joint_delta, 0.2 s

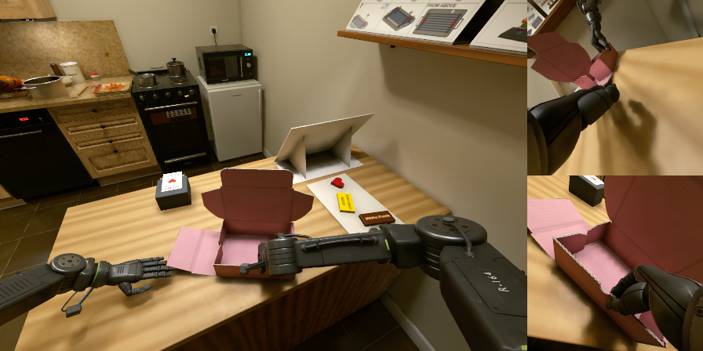R joints 67 31 -100 114 33 -71 94, 438 -21 899, -14 13 -98, 99 6 -14, 0, tips 13 35 105, 17 46 105, 3 45 104, -11 42 102, -24 43 91. L joints 46 66 -82 77 145 -46 -107, 443 324 833, 9 -21 -97, -26 94 -22, 38, tips 45 -74 61, 22 -120 81, 5 -128 86, -15 -122 82, -33 -105 70. Torso joints 804. Base. Head -4 39. Camera 137 -4 1486, 77 -5 -63, -7 -100 0

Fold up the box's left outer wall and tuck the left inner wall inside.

R498498487491493512506500t503524489i500489495m501496499r501497499 L471470577459539414464501t501500501i500500500m499500499r501500500l500500500 T498 B500500500
